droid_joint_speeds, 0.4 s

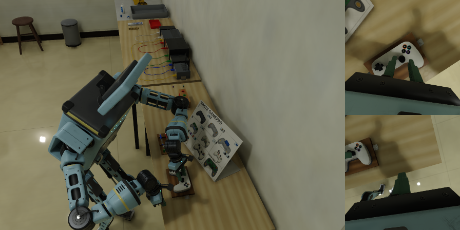R joints 86 51 -60 117 -115 85 29, 512 -215 124, 31 17 -93, 49 -87 0, 0. L joints 106 18 -92 99 -119 79 72, 525 14 73, 32 -7 -95, -20 -98 1, 32. Torso joints 406. Base. Camera 834 -958 1364, -28 72 -64, 93 38 2

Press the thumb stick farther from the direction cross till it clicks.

[0.00, 0.00, 0.00, 0.00, 0.00, 0.00, 0.00, 1.00, 0.01, -0.02, 0.05, -0.09, 0.16, 0.04, -0.10, 1.00, 0.000, 0.000, 0.000, 0.000]
